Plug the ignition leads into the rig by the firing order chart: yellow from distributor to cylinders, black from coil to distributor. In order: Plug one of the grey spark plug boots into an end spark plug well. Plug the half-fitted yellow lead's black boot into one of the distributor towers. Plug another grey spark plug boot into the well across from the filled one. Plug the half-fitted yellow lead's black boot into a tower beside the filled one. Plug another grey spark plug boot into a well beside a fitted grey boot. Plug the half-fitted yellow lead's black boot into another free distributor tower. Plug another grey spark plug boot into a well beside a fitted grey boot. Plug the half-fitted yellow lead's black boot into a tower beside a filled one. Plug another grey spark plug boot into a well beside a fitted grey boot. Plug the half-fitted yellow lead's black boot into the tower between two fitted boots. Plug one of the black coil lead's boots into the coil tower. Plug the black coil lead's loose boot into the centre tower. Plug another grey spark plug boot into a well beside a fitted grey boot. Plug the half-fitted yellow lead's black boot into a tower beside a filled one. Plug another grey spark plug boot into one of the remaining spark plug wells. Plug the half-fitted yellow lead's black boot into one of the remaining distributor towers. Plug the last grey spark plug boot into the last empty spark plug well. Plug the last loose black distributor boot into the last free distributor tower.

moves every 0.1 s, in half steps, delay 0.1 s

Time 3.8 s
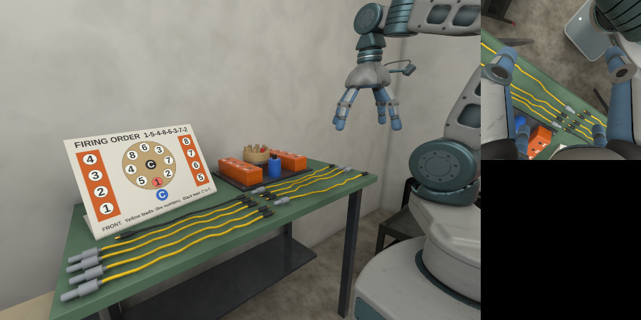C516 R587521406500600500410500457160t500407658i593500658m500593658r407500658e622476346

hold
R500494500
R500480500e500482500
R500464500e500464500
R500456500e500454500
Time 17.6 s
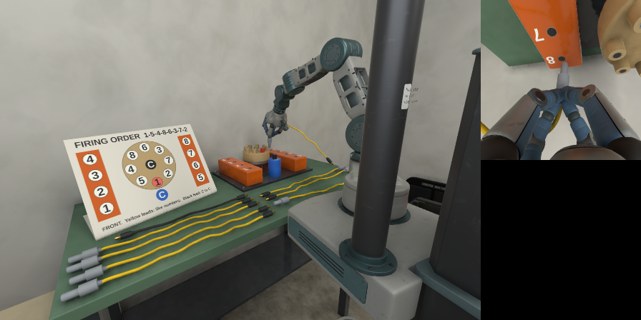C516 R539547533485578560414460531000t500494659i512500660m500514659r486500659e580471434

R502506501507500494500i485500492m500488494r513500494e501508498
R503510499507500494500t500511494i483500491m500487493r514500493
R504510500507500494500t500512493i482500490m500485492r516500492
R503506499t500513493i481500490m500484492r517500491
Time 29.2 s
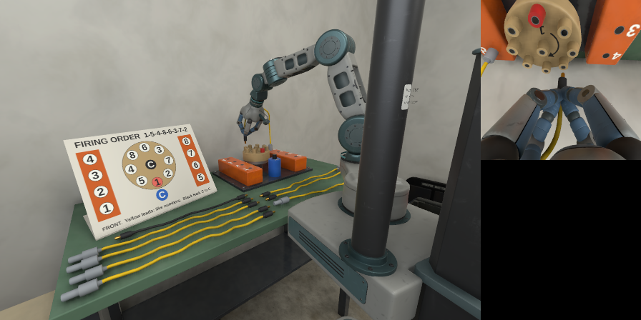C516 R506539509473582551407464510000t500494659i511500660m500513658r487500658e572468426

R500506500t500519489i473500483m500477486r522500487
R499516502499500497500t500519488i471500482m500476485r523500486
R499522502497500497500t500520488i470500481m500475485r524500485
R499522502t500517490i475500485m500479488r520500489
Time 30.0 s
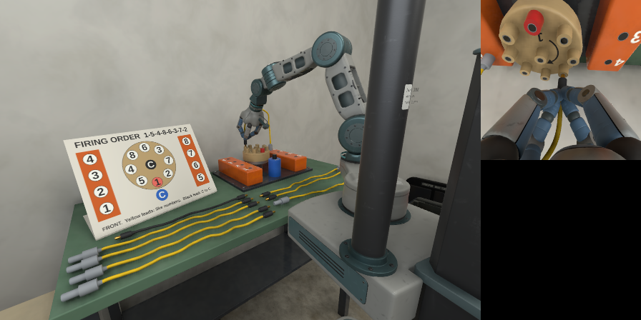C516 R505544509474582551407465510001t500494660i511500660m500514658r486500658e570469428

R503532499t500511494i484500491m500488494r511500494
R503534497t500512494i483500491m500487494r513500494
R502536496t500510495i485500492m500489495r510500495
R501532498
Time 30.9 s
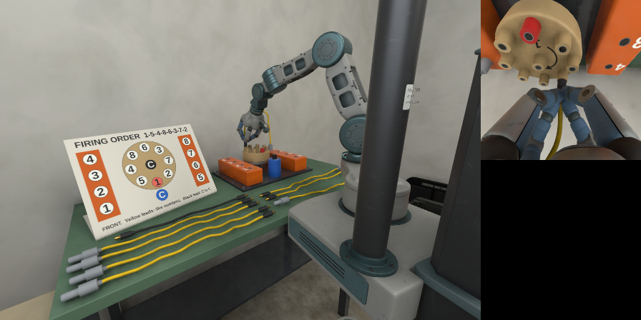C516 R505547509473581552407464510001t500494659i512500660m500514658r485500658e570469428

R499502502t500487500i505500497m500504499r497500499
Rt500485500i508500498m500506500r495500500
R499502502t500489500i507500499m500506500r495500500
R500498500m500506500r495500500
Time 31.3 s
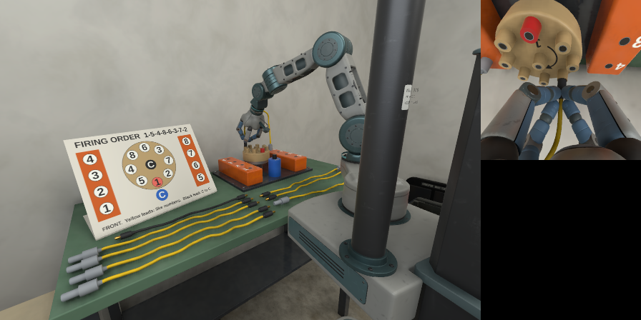C516 R505547509473581552407463510013t500484659i515500658m500517657r483500657e570469427

R505484489t500499499m500503500r497500500
R511466476m500501500r499500500
R514456465m500499500r501500500
R506456454
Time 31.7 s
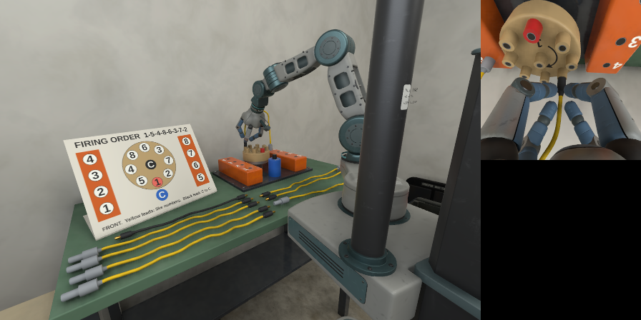C516 R507543507473581552407463510023t500479658i520500658m500521657r478500657e573468425

R483476433494504504500
R458500410488508512500
R442514396478516519500
R436516391469522525500
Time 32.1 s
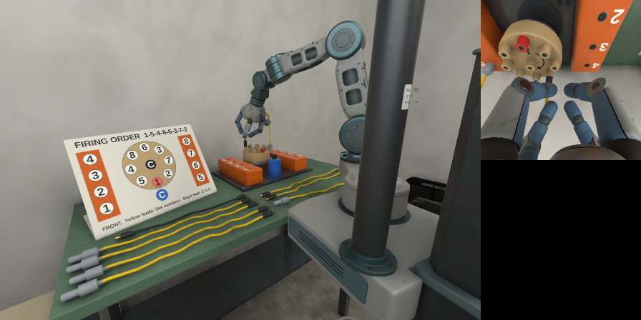C516 R503538493471582549409460514022t500479658i520500658m500521657r479500657e577465418

R434516390462526529500
R431518391460528530500
R429518390459528527500
R429520390457528526500
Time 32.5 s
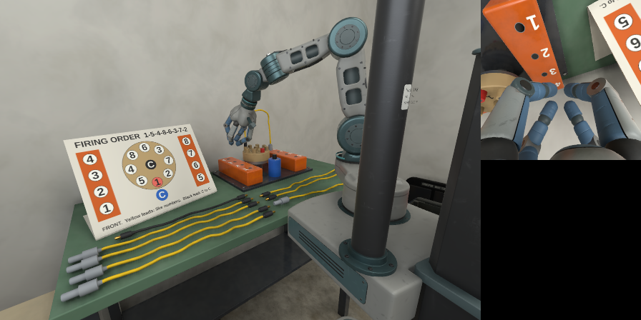C516 R489542469462586535424450541022t500479658i520500658m500521657r479500657e575464416

R430520393456528524500
R430518393455528521500e472510503
R428520394454528519500
R429522395452528518500
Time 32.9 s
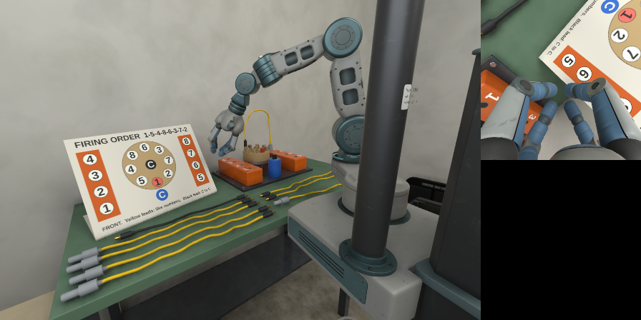C516 R474546446453587517444456570022t500479658i520500658m500521657r479500657e570465415

R427522396453528516500
R429524397452528513500
R429524397453526511500
R428526399452524509500
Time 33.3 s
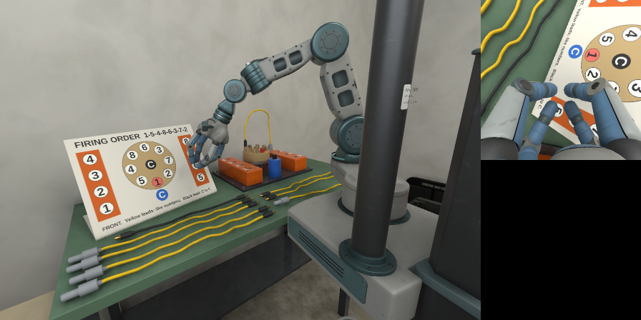C516 R459550423446584499464478591022t500479658i520500658m500520657r479500657e560467415

R425528400451524506500
R427532400451524506500
R426534402452524504500
R425536404451522502500
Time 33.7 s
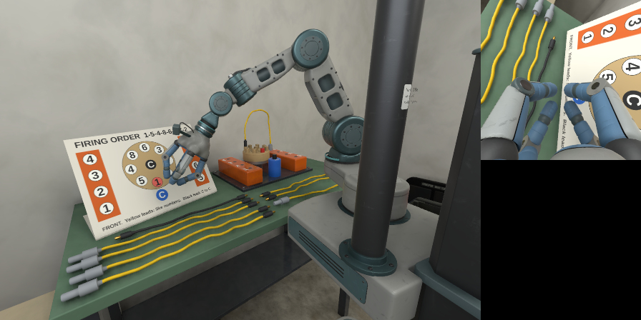C516 R444556401441578481482510598022t500479658i520500658m500520657r479500657e546471414

R424540406452520500500
R426546411455518497500
R433546421466514498500e421550479
R444544435476510500500e435550479
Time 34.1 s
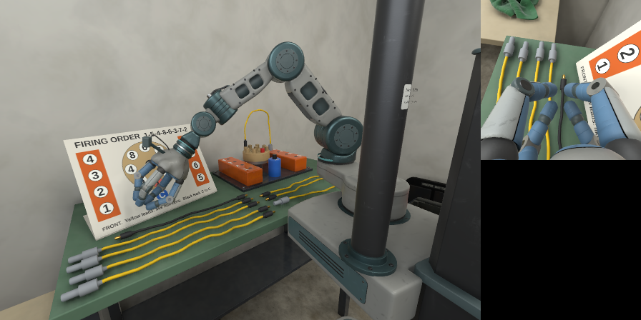C516 R428565380438570465497543590022t500479658i520500658m500520657r479500657e528479411

R457538454487506500500
R469530471
R482518487499500502500
R495506496
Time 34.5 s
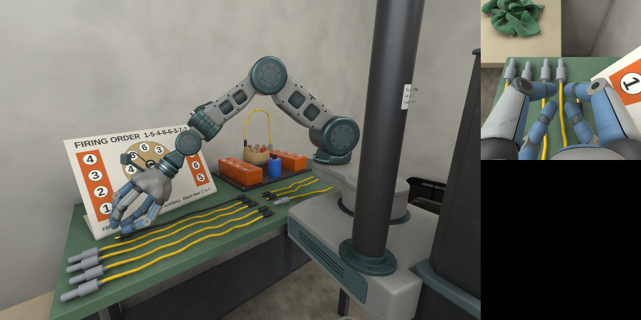C516 R419573369437566460502553585022t500479658i520500658m500520657r479500657e517487406

hold
hold
hold
R491510496t500498500i502500500m500502500r498500500
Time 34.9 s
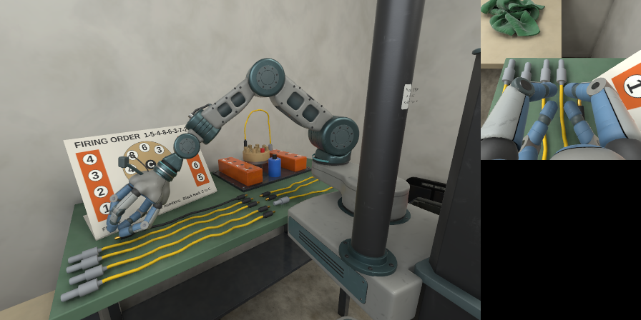C516 R418573369436566460502553585022t500479658i520500658m500520657r479500657e516488406

R481520489
R474528484
R473528483
R475526487
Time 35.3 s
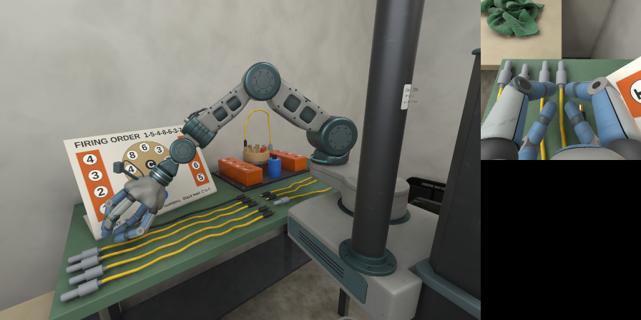C516 R415577367437566460501553585025t500477658i522500658m500522657r478500657e512491405

R479524488t500506500i494500500m500495500r505500500
R486514492
R497508497t500506500r505500500
Rt500506500i494500500m500496501r505500500
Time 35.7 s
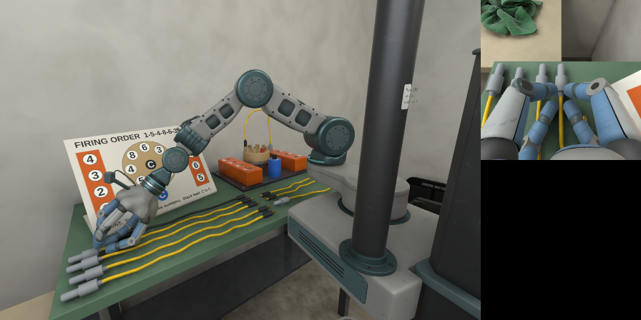C516 R410582364436566460502553585017t500481658i518500658m500518657r481500657e507495403

Rt500506500i494500500m500496501r505500500
Rt500506500i494500500m500495500r505500500
Rt500506499i494500499m500494499r507500499
Rt500506499i494500499m500498499r508500499
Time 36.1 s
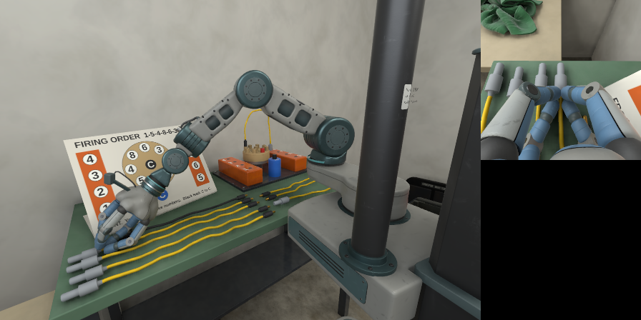C516 R410582364436566460502553585008t500488658i512500658m500516658r483500659e507495403

Rt500507499i493500499r508500498
Rt500507499i493500499r504500498
R500502500t500508499i492500499
R500504500t500505498i494500497m500495498r507500497
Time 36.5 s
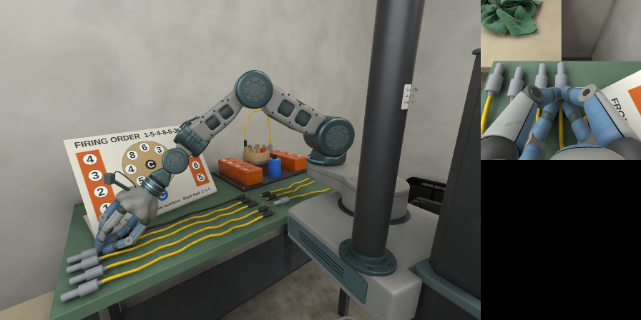C516 R410582364436566460501553585006t500490659i511500660m500516659r485500660e507495403

R500506500t500514492i480500488m500482491r521500490
Rt500526482i463500472m500465477r538500475
R500506500t500525484i465500475m500467479r536500477
R500506500t500523485i467500477m500469480r534500478
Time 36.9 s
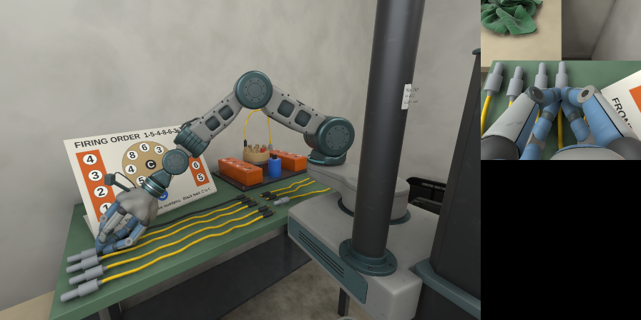C516 R410583364436566460501553585002t500492659i509500659m500514658r486500659e507495403

R500508500
Rt500523485i466500476m500469479r534500477
hold
Rt500522486i468500478m500472481r532500479
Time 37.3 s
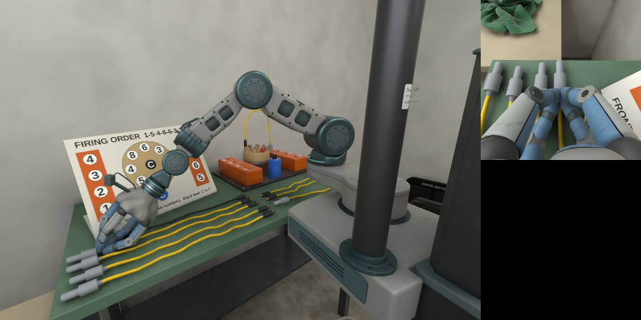C516 R410583364436566460501553585001t500493659i509500659m500512658r487500659e506496402

R501504503i467500477m500471480r533500478
R506486505501502498500t500523485i466500476m500470479r534500477
R515462511503502497500t500524485i465500475m500469478r535500476
R527428519510504498500t500525484i464500474m500468477r536500475
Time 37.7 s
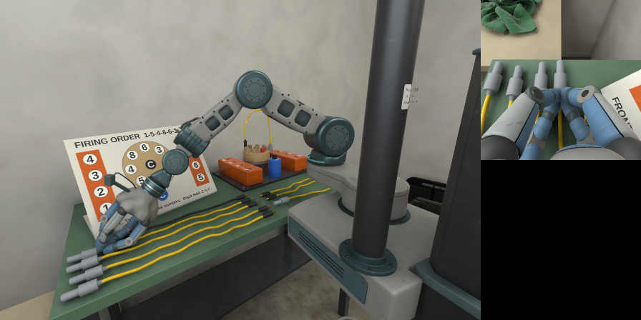C516 R410583364436566460502552585001t500493659i509500659m500512658r487500659e507495402

R535408529516506499500t500525483i463500472m500467476r537500474
R544396542527512495500t500526482i462500471m500466475r538500473
R553396557535518490500i461500470m500465474r539500472
R560402571541522488500t500527481i460500469m500464473r540500470
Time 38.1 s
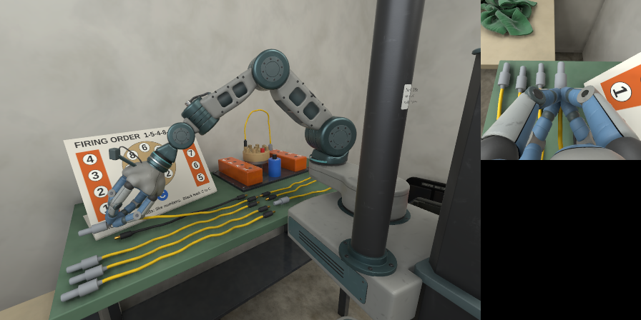C516 R418565371436572472507542591000t500493659i509500659m500512658r487500659e520481402

R563414584544524485500t500528481i459500468m500463472r541500470
R565428594547526480500t500528480i459500467m500462471r541500468
R564440600547530475500t500529479i458500465m500462469r542500467
R563450606545532470500i457500464m500461468r543500465
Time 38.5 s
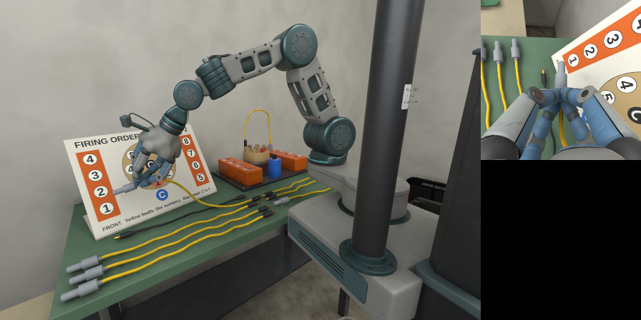C516 R431547389442581506525511596000t500493659i509500659m500512658r487500659e534470400

R562458610543532465500t500530478i456500463m500460467r544500464
R560466613541530459500t500531477i455500461m500459466r545500463
R559474615537528453500m500459465r545500462
R559482617532524449500t500532476i454500459m500458464r546500461
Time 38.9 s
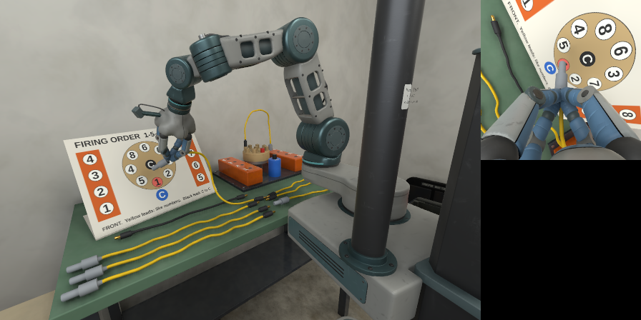C516 R444538413467585540543475587000t500493658i509500659m500512658r487500659e531469396

R557488616527520446500t500532475i453500458m500457463r547500460
R553494606519512449500t500533475i453500457m500457462r547500459
R545500593510504454500t500533474i452500456m500456461r548500458
R543502593507496455500t500534473i451500454m500455459r549500456e441512499
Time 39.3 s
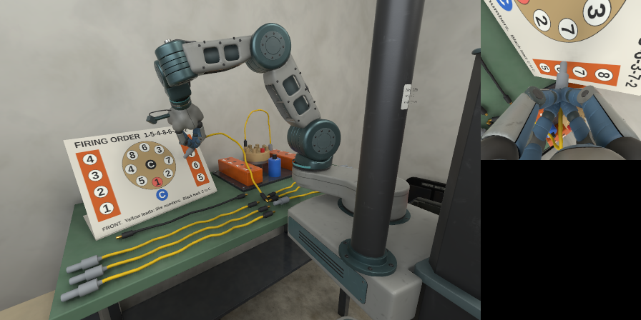C516 R457535437503582557539446575000t500494658i509500659m500512658r487500659e514473392

R549504604503482451500i451500453m500455458r549500455e457504507
R554506613497470448500t500535472i450500452m500454457r550500454e476502518
R555510615492460450500t500535471i449500450m500454456r550500452e498500534
R550514611488452455500t500536471m500453455r551500452
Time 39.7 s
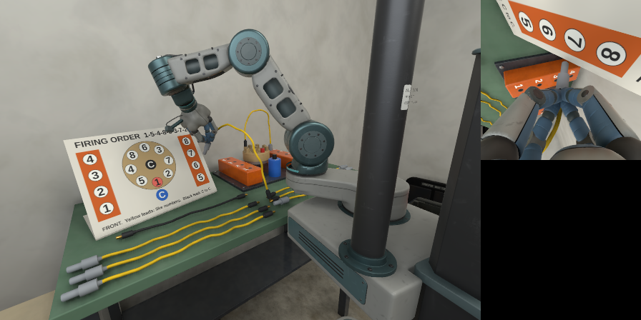C516 R467535458524577560510437577000t500494658i509500659m500511658r488500659e505475394

R546520607483448459500
R542524605481450465500
R535530602481458474500
R525532593486468483500
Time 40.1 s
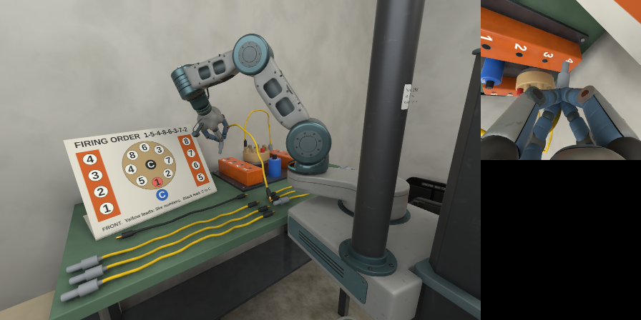C516 R477540481525576560464450579000t500494658i509500659m500511658r488500659e510474406

R515530573492480490500
R506524549
R502514525
hold
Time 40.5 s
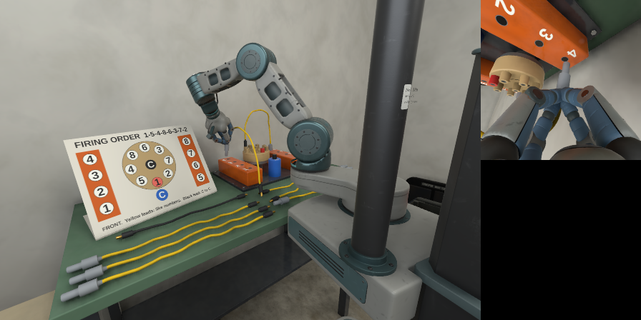C516 R481546497523578558448460575000t500494658i509500659m500511658r488500659e512477416

hold
hold
hold
R500500500498498499500
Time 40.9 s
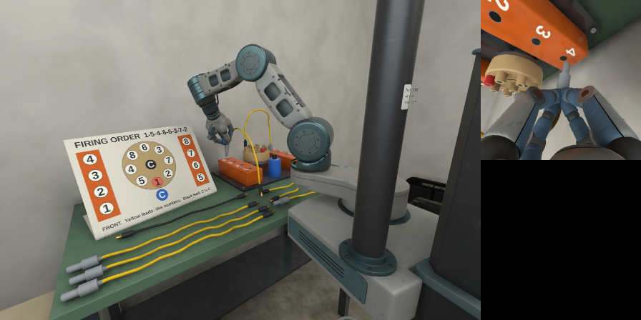C516 R481547498523578558448459575000t500494658i509500659m500511658r488500659e512477417

R498504499499498493500
R496506498500500487500
R494510499501500483500
R496510498500500485500
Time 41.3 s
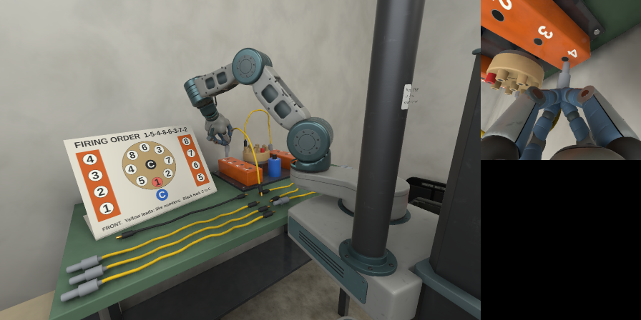C516 R480547498526577558446462575000t500494658i509500659m500511658r488500659e509479417

R500506500501500489500
hold
hold
hold
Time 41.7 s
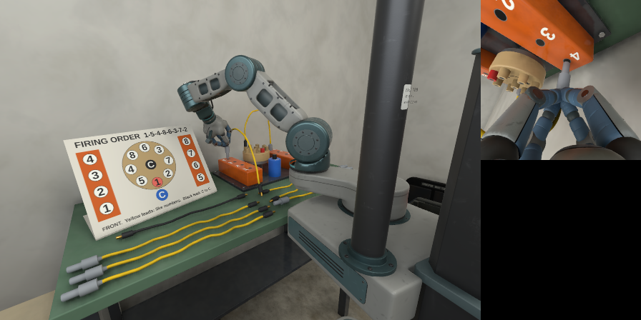C516 R480549497532575558443466575000t500494658i509500659m500511658r488500659e504483418

hold
hold
hold
R500508500
R500518500
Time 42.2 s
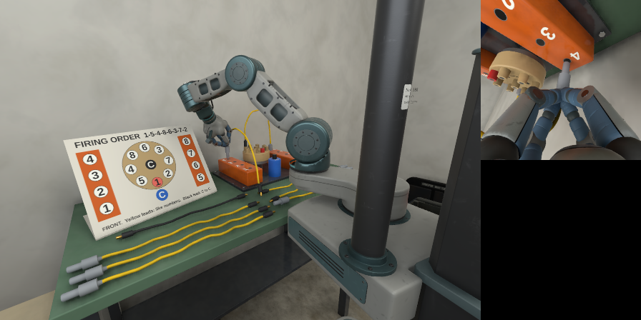C516 R480549498532575558443466575000t500494658i509500659m500511658r488500659e504483418

R502522501502500501500
R503520499
R501518498
R498518499
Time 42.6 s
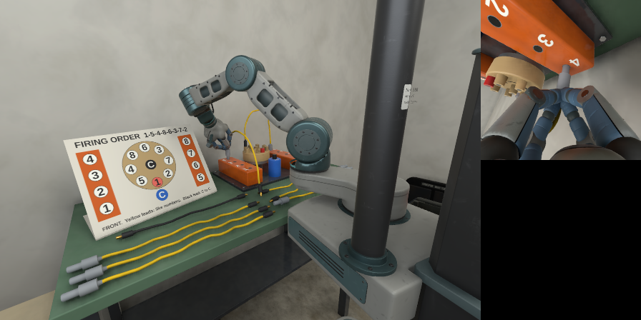C516 R480553498532574559443465574000t500494658i509500659m500511658r488500659e504483418

R500524500
R501530503
R502528501
R502536501
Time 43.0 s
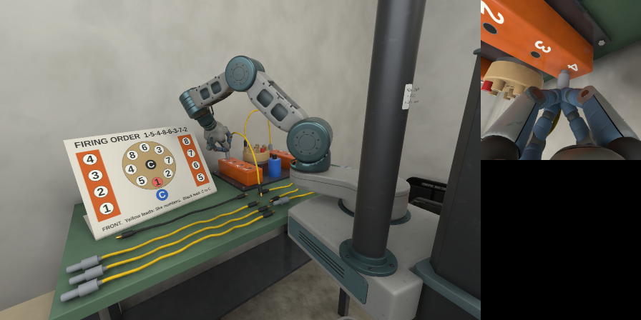C516 R480555497531574560443464574000t500494658i509500659m500511658r488500659e503484418

R501542503
R503548503
R503550503493500497500
Rt500533474i451500455m500456460r548500457
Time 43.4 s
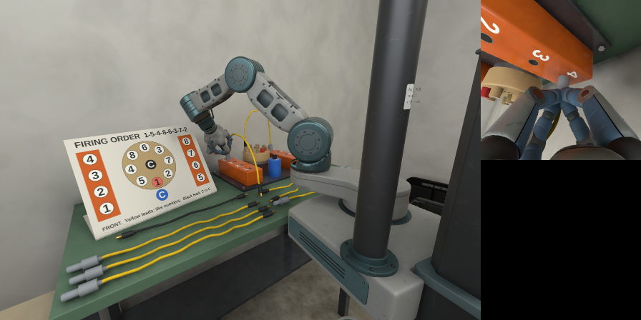C516 R480559497532573560443463574000t500494658i509500659m500511658r488500659e503484418

Rt500530478i455500461m500460466r544500463
Rt500527481i459500467m500464472r540500469
Rt500523484i464500473m500468477r536500474
R501520503t500520486i467500476m500471479r533500477
R499506502498500499500t500507493i484500487m500485489r518500488
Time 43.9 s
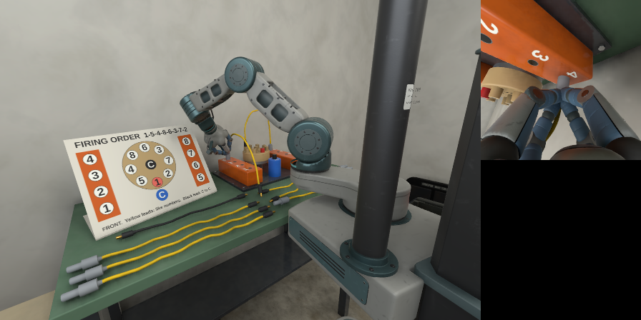C516 R480558497532573561444463574000t500493658i510500659m500512658r487500659e503484418

R500502500500500500500t500492498i503500496m500502497r499500496
R500502500t500487500i510500498m500508500r492500499
Rt500488501m500508500r492500499
Rm500507501r493500500
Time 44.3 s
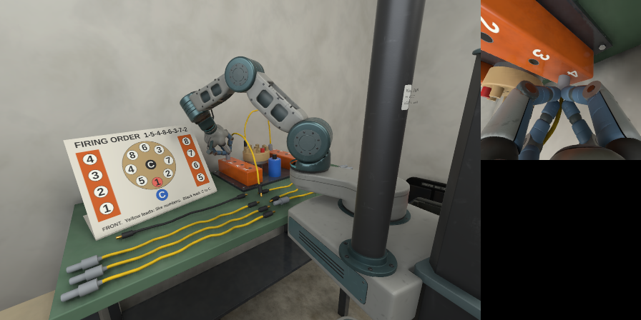C516 R480558497532573561444463574013t500484657i515500657m500517657r483500657e503484418

R496490494m500503501
R489474480r495500500
R485458465i501500500m500499500
R484450453498498499500
